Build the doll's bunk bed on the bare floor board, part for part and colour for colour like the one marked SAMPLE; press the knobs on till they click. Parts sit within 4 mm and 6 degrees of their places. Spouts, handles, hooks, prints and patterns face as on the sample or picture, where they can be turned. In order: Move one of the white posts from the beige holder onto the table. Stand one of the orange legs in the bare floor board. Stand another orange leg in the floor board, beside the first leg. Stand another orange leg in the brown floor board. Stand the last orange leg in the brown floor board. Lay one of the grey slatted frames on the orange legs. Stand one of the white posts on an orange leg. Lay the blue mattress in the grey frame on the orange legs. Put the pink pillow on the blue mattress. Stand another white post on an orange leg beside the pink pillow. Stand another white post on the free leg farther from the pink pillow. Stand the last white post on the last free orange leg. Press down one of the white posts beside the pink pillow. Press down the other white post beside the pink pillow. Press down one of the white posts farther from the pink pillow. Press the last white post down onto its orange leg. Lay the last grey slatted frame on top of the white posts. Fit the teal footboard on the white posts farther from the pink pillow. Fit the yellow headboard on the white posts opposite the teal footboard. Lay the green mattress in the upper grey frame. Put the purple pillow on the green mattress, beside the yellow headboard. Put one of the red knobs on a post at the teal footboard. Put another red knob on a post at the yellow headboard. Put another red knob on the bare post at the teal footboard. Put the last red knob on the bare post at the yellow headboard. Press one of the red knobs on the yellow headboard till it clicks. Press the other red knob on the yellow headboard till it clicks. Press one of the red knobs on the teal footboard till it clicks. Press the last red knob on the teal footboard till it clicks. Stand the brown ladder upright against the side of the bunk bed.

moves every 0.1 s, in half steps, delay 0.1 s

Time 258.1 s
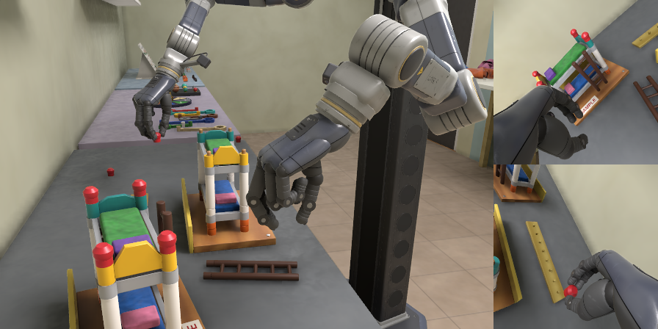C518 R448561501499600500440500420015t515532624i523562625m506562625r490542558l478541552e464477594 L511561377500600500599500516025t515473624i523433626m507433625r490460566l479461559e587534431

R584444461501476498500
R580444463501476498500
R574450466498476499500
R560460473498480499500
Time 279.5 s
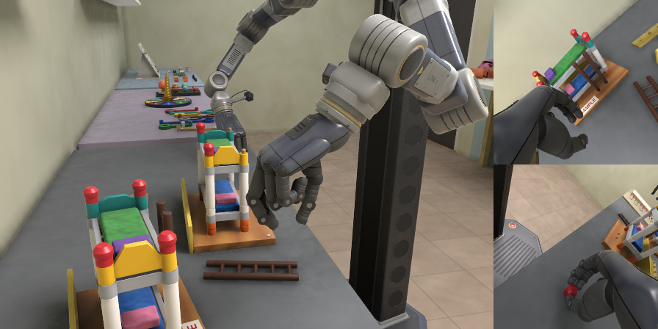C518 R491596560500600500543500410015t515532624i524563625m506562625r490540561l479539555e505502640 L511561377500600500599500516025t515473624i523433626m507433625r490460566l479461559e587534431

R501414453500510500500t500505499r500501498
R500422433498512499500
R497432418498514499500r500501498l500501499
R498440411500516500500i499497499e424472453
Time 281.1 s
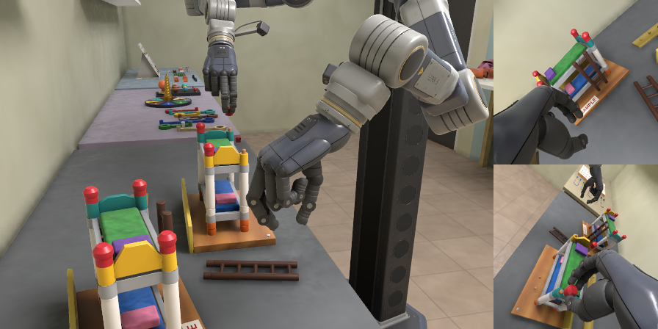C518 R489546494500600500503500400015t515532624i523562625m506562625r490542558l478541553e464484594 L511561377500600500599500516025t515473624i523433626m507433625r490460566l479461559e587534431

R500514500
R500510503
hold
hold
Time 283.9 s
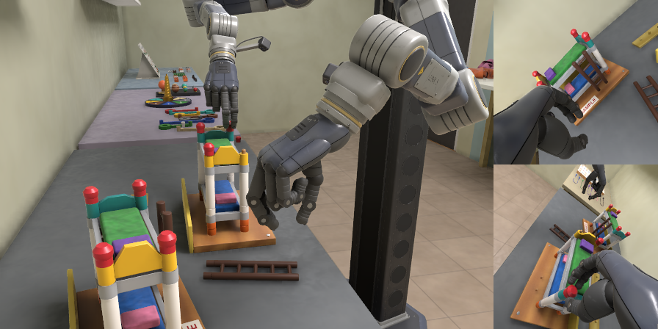C518 R489555494500600498502498400021t513529624i524565626m506565625r490542558l478541552e465491595 L511561377500600500599500516025t515473624i523433626m507433625r490460566l479461559e587534431

Rl501499504
Rm500501500r500497504
Rt501499500r500498504l500500503
Rr500498504
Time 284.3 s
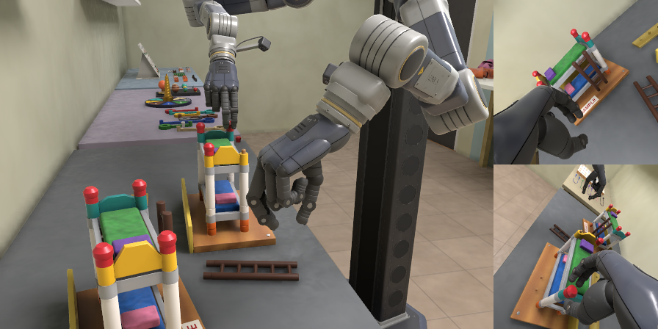C518 R489555494500600498502498400027t514526624i524568625m506568625r491541561l479540556e465491595 L511561377500600500599500516025t515473624i523433626m507433625r490460566l479461559e587534431

Rr500499503l500500502
R502496504r500500502
R500484503r500500502
R502468501l501499502e496476499
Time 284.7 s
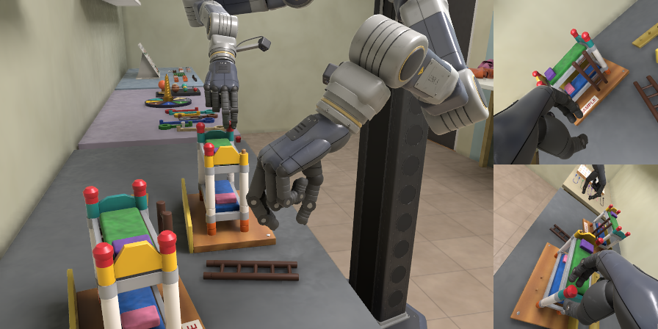C518 R489555494500600498502498400028t515525624i524569625m506568625r491539564l478540558e465491595 L511561377500600500599500516025t515473624i523433626m507433625r490460566l479461559e587534431

R502460501e496470499
R503462503e497476500
R503478503e499488502
R502492501e499496502
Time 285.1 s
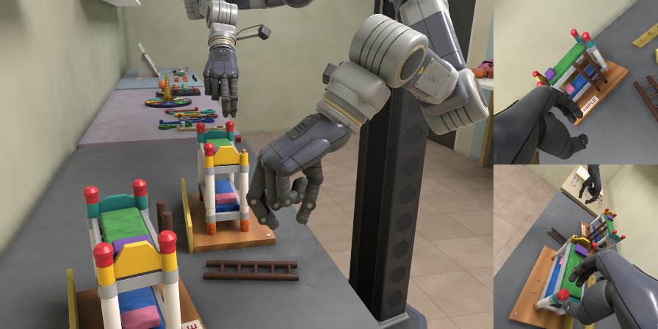C518 R489547494500600498502498400028t515525624i524569625m506568625r491540566l479539560e464485595 L511561377500600500599500516025t515473624i523433626m507433625r490460566l479461559e587534431

hold
hold
hold
R502498501
R498494499497502500500
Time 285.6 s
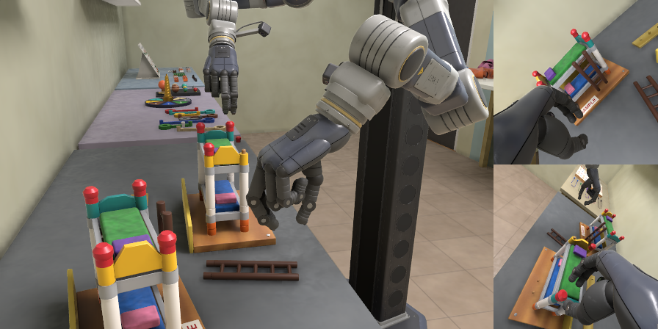C518 R489547494500600498502498400028t515525624i524569625m506568625r491540566l479539560e464485595 L511561377500600500599500516025t515473624i523433626m507433625r490460566l479461559e587534431

R494488495e502518504
R491482489494504500500e503526503
R486476485493506499500e504530501
R480472483491506498500e506538505
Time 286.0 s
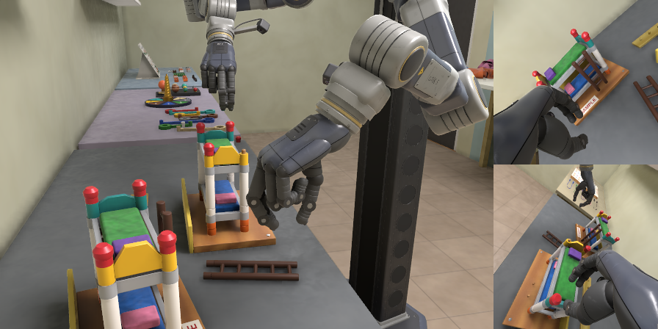C518 R487543491500600494499494400028t515525624i524569625m506568625r491540566l479539560e465489596 L511561377500600500599500516025t515473624i523433626m507433625r490460566l479461559e587534431

R475466483489508498500e510546504
R471462485487512497500e513552503
R462458489488514495500e516556503
R453456493487516494500e521562500
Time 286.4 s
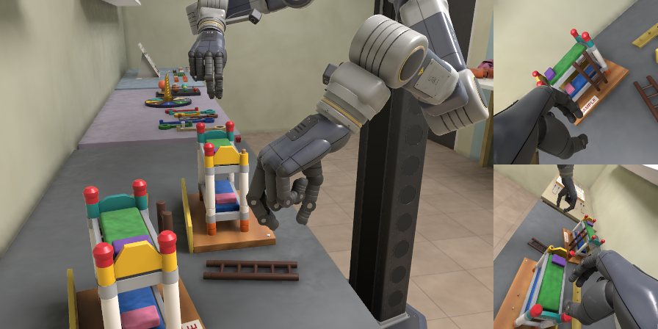C518 R480535487503599486491486401028t515525624i524569625m506568625r491540566l479539560e468500596 L511561377500600500599500516025t515473624i523433626m507433625r490460566l479461559e587534431

R445456503487518494500e526568501
R437460514487522491500e533572499
R432464526488524487500e537572497
R429474539488526484500e542572494
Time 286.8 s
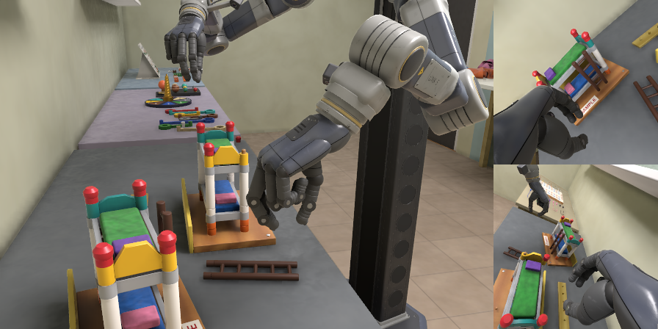C518 R466526489507597475474478406028t515525624i524569625m506568625r491540566l479539560e475516597 L511561377500600500599500516025t515473624i523433626m507433625r490460566l479461559e587534431

R427484553490528481500e548574491
R425498568491530477500e554572486
R432512581491530474500e560570486
R440530594491530471500e565566483
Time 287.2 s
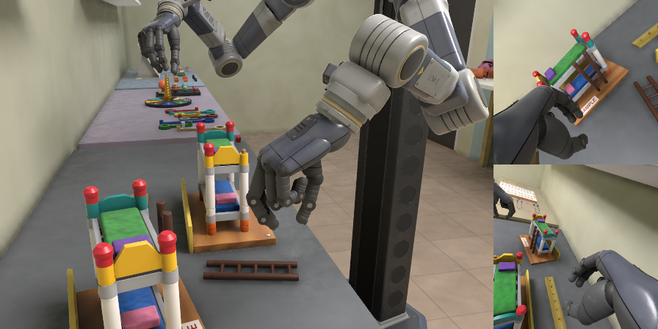C518 R451525502517592465450478416028t515525624i524569625m506568625r491540566l479539560e487532595 L511561377500600500599500516025t515473624i523433626m507433625r490460566l479461559e587534431

R452544604491528468500e568562480
R466556613492528467500e571554479
R479566619492528467500e572548478
R493574624492528469500e572542475
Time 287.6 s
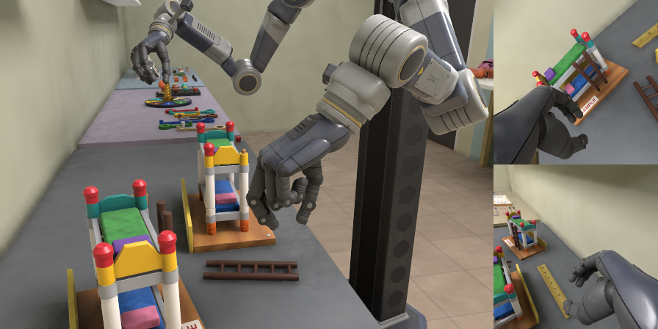C518 R443537525531583454429488431028t515525624i524569625m506568625r491540566l479539560e503544590 L511561377500600500599500516025t515473624i523433626m507433625r490460566l479461559e587534431

R498574633493530481500e571536477
R493562655500536503500e567528481
R490548679511542520500e561520484
R501544694522544527500e554516483
